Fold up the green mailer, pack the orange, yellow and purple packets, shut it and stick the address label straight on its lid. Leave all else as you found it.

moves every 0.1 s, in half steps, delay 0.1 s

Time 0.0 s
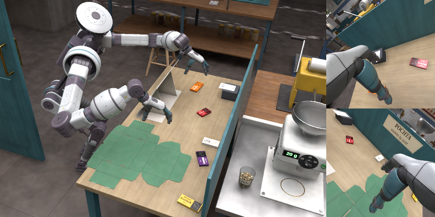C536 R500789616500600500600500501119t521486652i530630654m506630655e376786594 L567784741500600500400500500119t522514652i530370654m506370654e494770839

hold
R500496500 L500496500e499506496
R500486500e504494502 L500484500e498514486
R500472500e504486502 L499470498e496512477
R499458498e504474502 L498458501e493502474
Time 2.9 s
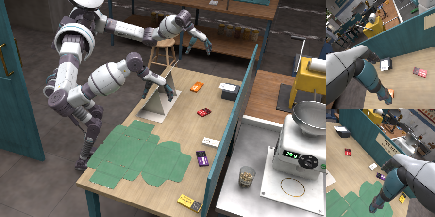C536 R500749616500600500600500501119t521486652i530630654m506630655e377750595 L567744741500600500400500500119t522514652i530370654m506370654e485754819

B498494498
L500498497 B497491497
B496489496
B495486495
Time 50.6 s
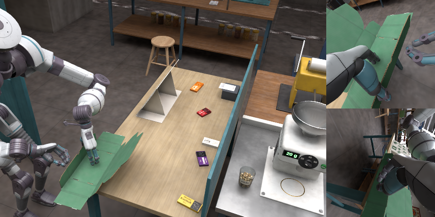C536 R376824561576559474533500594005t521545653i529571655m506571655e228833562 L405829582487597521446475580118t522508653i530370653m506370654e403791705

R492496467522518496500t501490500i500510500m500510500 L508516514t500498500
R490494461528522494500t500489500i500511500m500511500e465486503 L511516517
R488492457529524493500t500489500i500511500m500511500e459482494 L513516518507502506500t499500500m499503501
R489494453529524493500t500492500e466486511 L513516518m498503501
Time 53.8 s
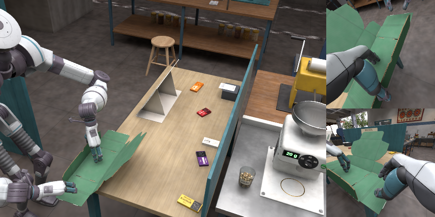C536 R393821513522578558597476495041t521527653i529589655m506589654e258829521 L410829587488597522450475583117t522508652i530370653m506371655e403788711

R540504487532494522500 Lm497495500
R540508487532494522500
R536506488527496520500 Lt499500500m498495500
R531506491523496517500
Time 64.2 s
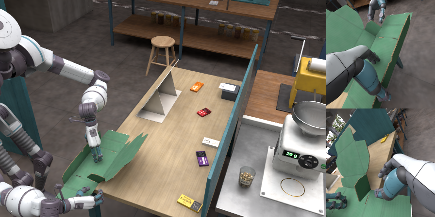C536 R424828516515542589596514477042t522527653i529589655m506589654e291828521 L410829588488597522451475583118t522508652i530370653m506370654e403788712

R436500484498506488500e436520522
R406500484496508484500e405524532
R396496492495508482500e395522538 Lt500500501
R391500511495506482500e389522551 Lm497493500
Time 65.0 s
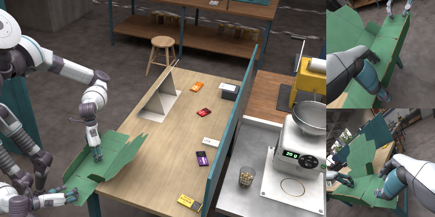C536 R391827518531543585595492469042t522527653i529589655m506589654e256835538 L410829588488597522451475583118t522508653i530370653m506370655e403788712

R395504544497502482500e405500588
R404504545497502482500e414496588
R419508550496500484500e412484566
R457512555498498490500e428478536
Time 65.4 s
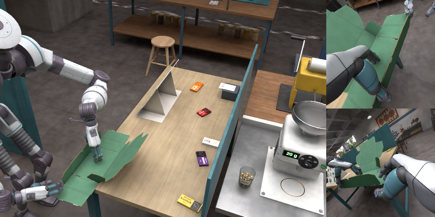C536 R367827528540542582592477467042t522527653i529589655m506589654e232835559 L410829588488597522451475583118t522508652i530370653m506370655e403788712

R498518556500498496500e464488524
R539518541
R564514523
R577506511e537508456 Lt500499500m498493499
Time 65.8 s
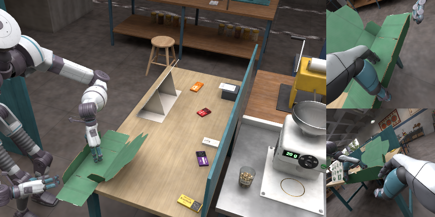C536 R367830538541541582591474468042t522527653i529589655m506589654e228834562 L410829588488597522451475583118t522508653i530370653m506369655e403788712

R577504516e532504449 Lt500498500
R571502529e535508474 Lt500498501
R565502546m500501500 Lt500498501
R560502556
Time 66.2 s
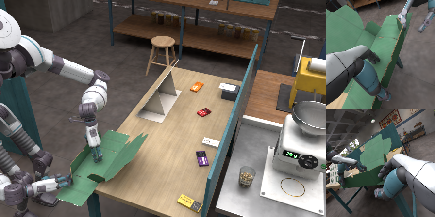C536 R381830541540541582591474468042t522527653i529589655m506589654e237835555 L410829588488597522451475583117t523507653i530370653m506370654e403788712

R555502560 Lt499500500
R544502554i501502500e517506504 Lt499501499
R529502542e498498484
R510504522e488494481
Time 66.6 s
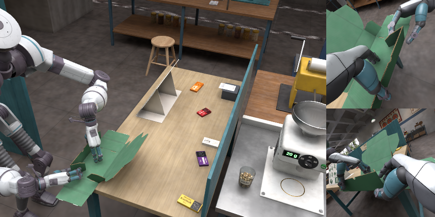C536 R392830553540540582591474468042t522527653i530589655m506590654e244838557 L410829588488597522451475583117t522507653i530370653m506370654e403788712

R497502499e489496487 Lt500499500
R487500466 Lt500498501
R480500437
R473498412i500499500 Lm497493500
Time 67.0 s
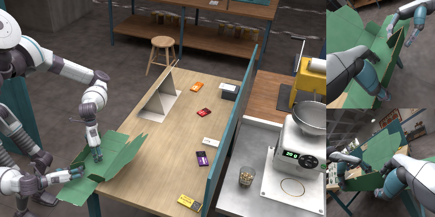C536 R392830554540541582591474468043t522527653i530590655m506590654e241837553 L410829588488597522451475583117t523507653i530370653m506369654e403788712

R469496403500500500500t500498500i500501500m500501500 Lt499499500
R467494408495500498500i500501500 Lt499500500
R470494421490502497500t500499500e486488473
R477498451480504493500e483492494 Lt500499500
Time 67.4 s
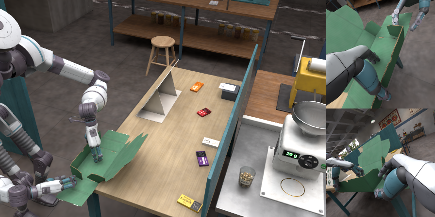C536 R386829535541541581591473468045t522526653i530591655m506590654e238833544 L410829588488597522451475583117t522507653i530370653m506370654e403788712

R484500480472504489500e481496512 Lt500499500
R487502499467504487500e478498521
R489502504465504486500 Lt500501499
R489504504464504484500
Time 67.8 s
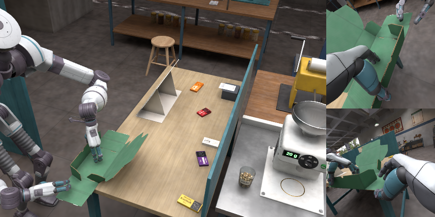C536 R381829528546552572588461471045t521525653i530591655m506590654e234832545 L410829588488597522451475583117t522507653i530370653m506370654e403788712

R490506502465506486500 Lt499500500m498493500
R490506502465506486500
R490504502465506486500
R490504502465504486500
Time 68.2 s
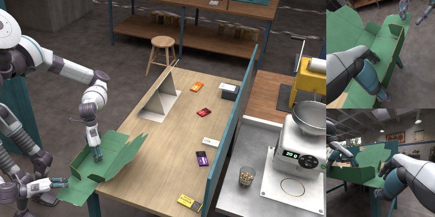C536 R379830528555563555581446480045t521525653i530591655m506591654e230832551 L410829588488597522451475583118t522508652i530370653m506370654e403788712

R490506502465504486500
R490506502465504486500
R492506501465506486500
R491506499465506486500 Lt500499500
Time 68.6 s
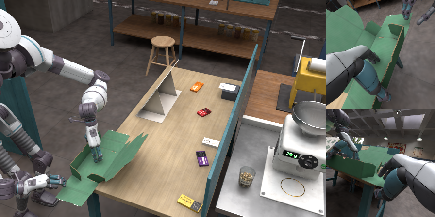C536 R377831528564568535574434493045t521525653i530591655m506591654e225832558 L410829588488597522451475583118t522508652i530370653m506370654e403788712

R491506499464504484500
R491506499464504484500e468488512
R493506498465504486500e465484505
R492506497465506486500
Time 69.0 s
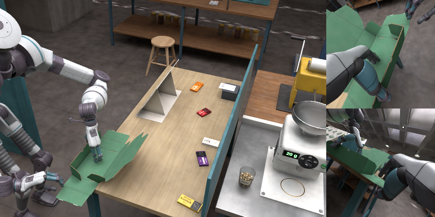C536 R375831527573567515566426509045t521525653i530591655m506591654e220830564 L410829588488597522451475583118t522508652i530370653m506370654e403788712

R492506495465506486500e477490517 Lt500499501
R492508497465506486500e473488508 Lt500498501
R492506495465504486500e473486502 Lt500498500
R493506494465504486500e483492517 Lt500499500
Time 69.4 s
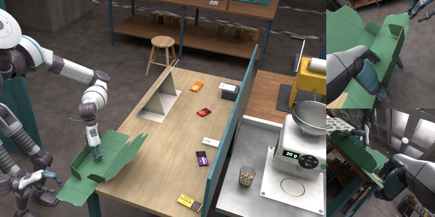C536 R373832526580560495559424526045t521525653i530591655m506591654e214828566 L410829588488597522451475583118t522508653i530370653m506369654e403788712

R493508494465504486500e491496527 Lm497493500
R493506494465504486500e504504544 Lt500498501
R493506492463502486500e513510551
R491510488465494492500e513508527 Lt500498500
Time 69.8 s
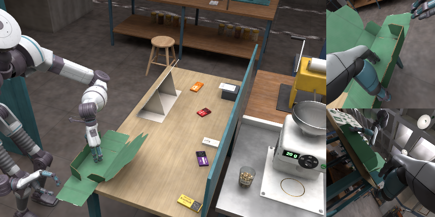C536 R371832524585548479552426543045t521525653i530591655m506591654e213827572 L410829588488597522451475583118t522508653i530370653m506370655e403788712

R491512486468486495500e507504491 Lt500500499
R491516482470480499500 Lt501500500
R488518481469478503500 Lt500499501
R490516480470476505500 Lt499500500
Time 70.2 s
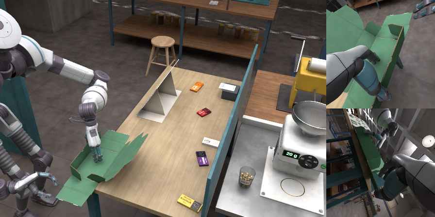C536 R369834521590537476543438566045t521525653i530591655m506591654e214828569 L410829588488597522451475583117t523507653i530370653m506370655e403788712

R492516484470474505500 Lt499500500
R492522484469474503500
R494528483470476501500
R503542484472478500500
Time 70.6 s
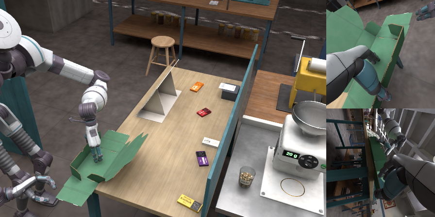C536 R367837518592535483532454583045t521525653i530591655m506591654e214826559 L410829588488597522451475583118t523508653i530370653m506370655e403788712

R511552485473480497500 Lt499499500
R522548485480484497500
R532532483487490499500 Lt499498500
R540516482 Lm498493499
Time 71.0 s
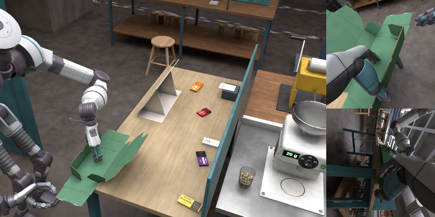C536 R368846516595529490519470594045t521525653i530591655m506591654e219828552 L410829588488597522451475583118t522508653i530370653m506370655e403788712

R545506483 Lt500498501
R542502486e530506472
R534502489e525504476 Lt500499500
R521502492
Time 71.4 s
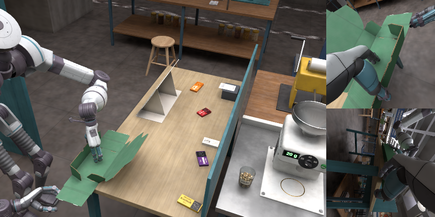C536 R377848513595529491517473595045t521525653i530591655m506591654e226830546 L410829588488597522451475583117t522507653i530370653m506369654e403788712

hold
Lt499501500
hold
Lt499501499m498493500
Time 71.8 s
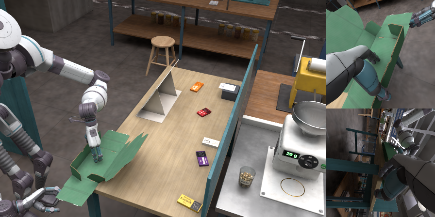C536 R379848512595529491517473595045t521525653i530591655m506591654e228830544 L410829588488597522451475583118t522507653i530370653m506369654e403788712

hold
Lt500499500
Lt500501500
hold
hold
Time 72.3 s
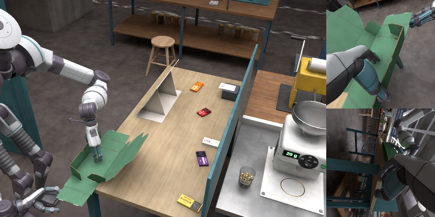C536 R379848512595529491517473595045t521525653i530591655m506591654e228830544 L410829588488597522451475583119t522509652i530370653m506370655e403788712

hold
hold
hold
hold
Lm498494501
hold
hold
hold
hold
Lm498494499
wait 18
Lt499500500m498495501
hold
hold
hold
hold
Lm498494500
hold
hold
Lm498494499
hold
R503492497
R504478494500498500500
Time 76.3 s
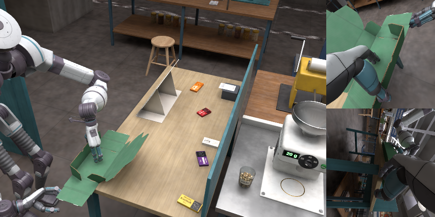C536 R379848512595530491517473595045t521525653i530591655m506591654e228830544 L410829588488597522451475583119t522509652i530370653m506369654e403788712

R504462494500496500500 Lt500499500
R505452496501496502500
R507448497501492504500
R510448498505486507500
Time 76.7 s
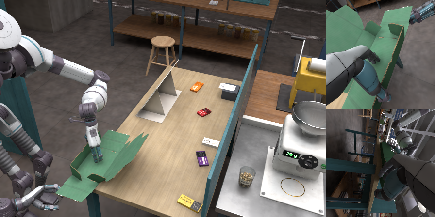C536 R379839511595530493515473595045t521525653i530591655m506591654e227828538 L410829588488597522451475583119t522509652i530370653m506369654e403788712

R513454501512478510500
R515460505518472513500 Lm498496501
R515466507518470514500m499501500 Lm499497501
R516468509518470514500 Lt498499500
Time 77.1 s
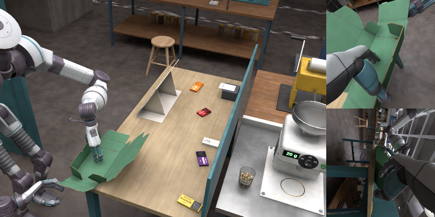C536 R381831512593536508504467594045t521525653i530591655m506590654e231825527 L410829588488597522450475583119t524510652i530370653m505368654e403788712

R517470511521472516500m499502500 Lt498499500m500497501
R518472514522472517500e553480437 Lm500498501
R518476519522472517500e555480443 Lt498499500
R520478520520472518500 Lm500498501
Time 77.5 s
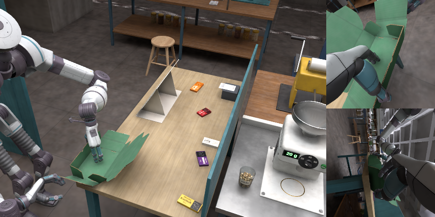C536 R383825516584543532490454588045t521525653i530591655m505591654e241821514 L410829588488597522450475583119t523509652i530370653m505368654e403788712

R522478524522476517500m500501501 Lt498499500
R524478529522480517500 Lt498499500
R529480536524492519500 Lm500498501
R536482540524506519500
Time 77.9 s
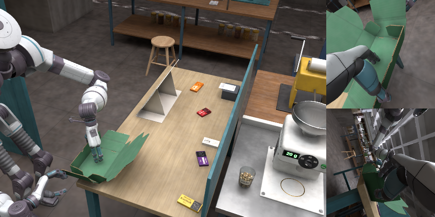C536 R386820522571546553481440578045t521525653i530591655m505591655e252819506 L410829588488597522450475583119t522509652i530370653m505369654e403788712

R539488541521518516500m501501500 Lm501499501
R537494535517528511500
R533498530514534508500e470522544
R527500526511536507500
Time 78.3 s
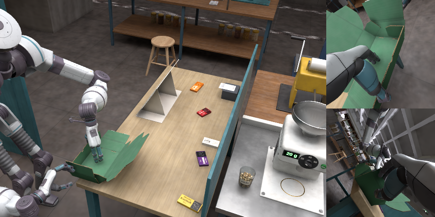C536 R394817530571546553496427569045t521525653i530591655m506591655e254823511 L410829588488597522450475583119t522509652i530370653m506369654e403788712

R524498529507532508500m500499500
R522496535505528507500i499501500
R521494537503520507500
R521496537503510507500 Lm500500501
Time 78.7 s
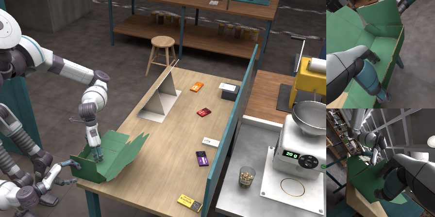C536 R399816536579548538517423562044t521525653i530588654m506591655e247826519 L410829588488597522450475583119t522509652i530370653m506369654e403788712

R522504535500500511500i500505501
R523510532497492514500i501508502
R523512526491490516500i501511503
R520514520487490516500i501511502 Lm503499500
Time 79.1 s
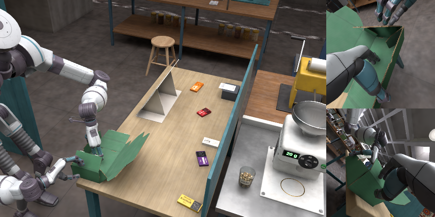C536 R402815541576553538522424562042t521525653i529585653m506591655e250825516 L410829588488597522449475583119t521509651i530370653m504370655e403788712

R512510510489494511500i502506501 Lt500499500
Lm503499501
Ri502500500
Ri501498500 Lt500500501
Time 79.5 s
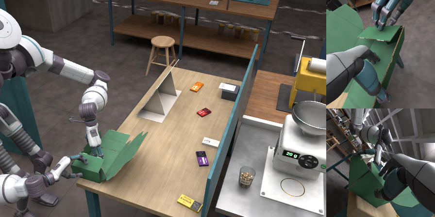C536 R404817544570560539524430567048t521525653i530596655m506591655e254821510 L411829588488597522449475582119t521509651i530370653m505370654e403788712

Ri501496500 Lm503499501
Ri501495500 Lt501499500
Ri501495499 Lt501498500m503499501
Ri501494499
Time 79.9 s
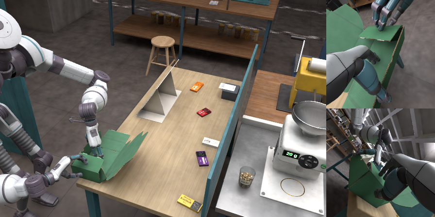C536 R404816544570560539524429567047t521525653i530596655m506591655e254822510 L411829588488597522449475582119t522510652i530370653m505369654e403788712

Ri501493499 Lm503499501
Ri501493499
Ri501492499
Ri501491499
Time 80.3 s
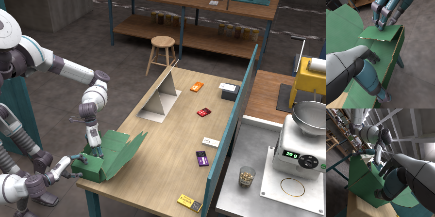C536 R404816544570560539524429567047t521525653i530595655m506591655e254822510 L411829588488597522449475582119t523509652i530370653m506370654e403788712

Lt499500500
Ri500491499 Lm503499502
Ri500490499
hold
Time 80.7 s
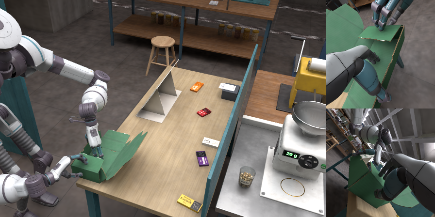C536 R404816544570560539524429567046t521525653i530593655m506591655e254822510 L411829588488597522449475582119t522509652i530370653m506370655e403788712

R501510497i501490499
hold
Ri501490498 Lm503499500
Ri501489498 Lt499499500
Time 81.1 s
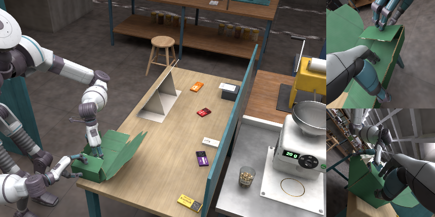C536 R404816544570560539524429566046t521525653i530592655m506591655e254822510 L411829588488597522449475582119t522509652i530370653m506370655e403788712

hold
hold
Ri500489498
hold
hold
Ri500489498
Ri501488498
hold
hold
hold
Lm503500501
hold
Ri500488497
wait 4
Ri500490498
hold
hold
Ri501490499
hold
hold
Lm503500502
hold
Ri500491498 Lt499496502i500501500m503501501
L494502502t499493503i500504501m501504500
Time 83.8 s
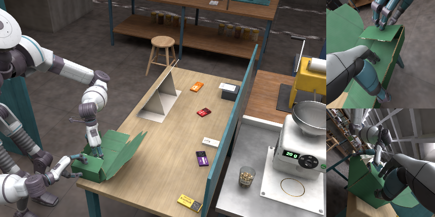C536 R404816544570560539524429566045t521525653i530590655m506591655e254822510 L411829588488597522449475582119t522509651i530370654m506370655e403788712

L494478502t499494502i500507501m500508500
L501448502503500507500t500498501i500509501m499511500
Ri501491499 L508420503498498507500t500502500i500510500m499511500
L512406510493492511500i500510500m500511500
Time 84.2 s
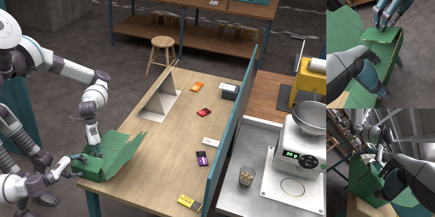C536 R404816544570560539524429566045t521525653i530590655m506591655e254822510 L410824588486596523450473582105t521503654i530378655m506377655e405787711

L518398514488488513500i500510500m500511500e515462522
L532404522482482515500t500501500i500510500m500510500
L549416526481480518500t500499500i500499500m500500499
Ri500491498 L569432534482478520500t500486501i500505500m500501499
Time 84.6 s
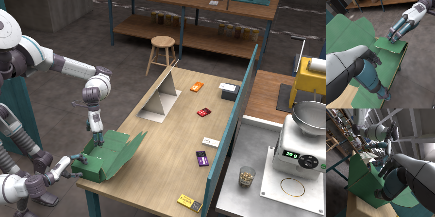C536 R404816544570560539524429566045t521525653i530590655m506591655e254822510 L413804591477596514445476580095t522507654i530392655m506391655e407779715

L584440536481478522500t500500499i500502500m500503500
L590448541481478522500t500500499
L592450540479478523500t500501499i500502500m500504501
Ri500492498 L591450538481476522500t500493500
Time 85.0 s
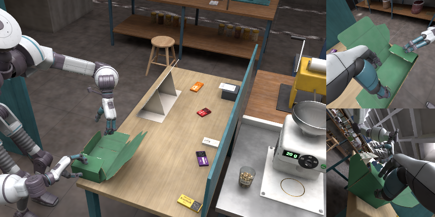C536 R404816544570560539524429566045t521525653i530590655m506591655e254822510 L431789599460591493436477573088t521503653i530394655m506395654e405774725

L591450538481476522500t500490500i500502500
L591458532481476522500t500489500
L592470523481478524500t500496500i500503499m500502499
Ri501492499 L594490505484476525500t500488500i500510499m500506499
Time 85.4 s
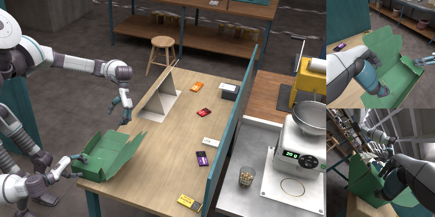C536 R404816544570560539524429567045t521525653i530590654m506591655e254822510 L449778605448581473428476565075t522491653i530397655m506396655e404773728

L596508487487476527500t500499500i500499500m500500499
L596522476487476527500t500498500e519510454
L597524474487476527500m500497501
L598528476488476526500
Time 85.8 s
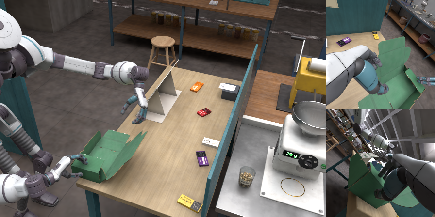C536 R404816544570560539524429567045t521525653i530591654m506591655e254822510 L466779603440568458424469557069t522487654i530398655m506398654e407775721

L595530475490478523500
Ri500492499 L583536464492482518500
L564540454495488510500
L530536433500494504500
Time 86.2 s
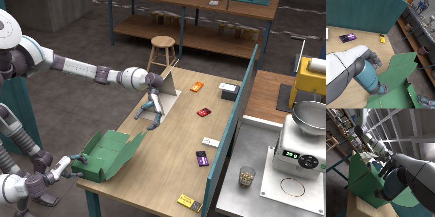C536 R404816544570560539524429567045t521525653i530590654m506591655e254822510 L486785596436553444423459548070t522487654i530397655m506397655e413776705

L499522413
L471504406500498496500
L457492416498498494500e498512477
L440474450494500489500
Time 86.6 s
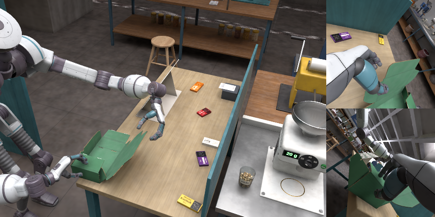C536 R404816544570560539524429567045t521525653i530591655m506591655e254822510 L486788581437552443423458547070t522487654i530397655m506397655e414778696

L427456487490500485500
L415450519488500479500
Ri500491499 L407448531487500477500
L400456536485500478500i500501500
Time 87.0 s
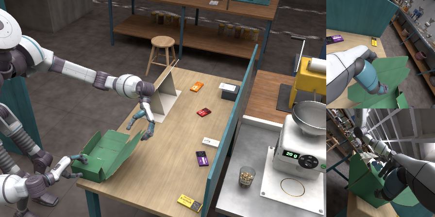C536 R404817544570560539524429567044t521525653i530589655m506591655e254822510 L472780576443555439418469549070t522487654i530396655m506397655e410782704

Ri500495499 L396464535485502478500
L404476534487502482500e448518584
Ri500497500 L417484529487502483500
Ri500498500 L436492522491502488500
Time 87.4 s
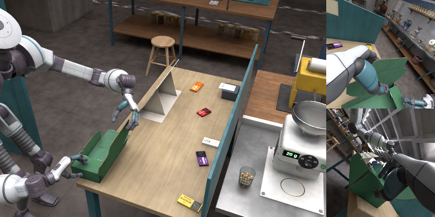C536 R404817544570560539524430567043t521525653i530587654m506591655e254822510 L453772583453558434415488551070t522487654i530397655m506397655e399787722

Ri500499500 L454498515495502491500
R502506499493498503500i500500499 L470500511496502495500
R504508500487498505500i500501500e508478469 L479500508497502497500
R507510502478496510500 L487500505
